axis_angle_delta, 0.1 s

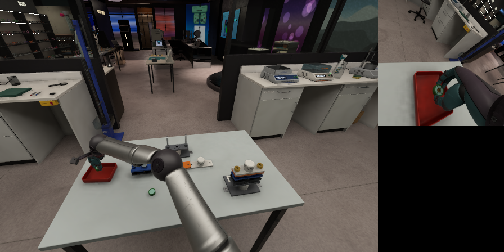R 683 449 57, 0 0 -100, 78 63 0, 24, tips 16 28 124, 24 67 125, 6 66 125, -10 43 56, -22 42 51. Base. Camera 29 132 672, 81 -22 -54, -26 -97 0

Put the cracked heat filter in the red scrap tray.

position: 0.0 0.0 -2.5; gripper: 0.9; thumb: 0.1 1.7 -0.5; index: -0.2 -1.0 -0.3; middle: 0.0 -0.8 -0.3; ring: 0.0 -0.1 0.0; little: 0.0 0.0 0.0
base: 0.0 0.0 0.0
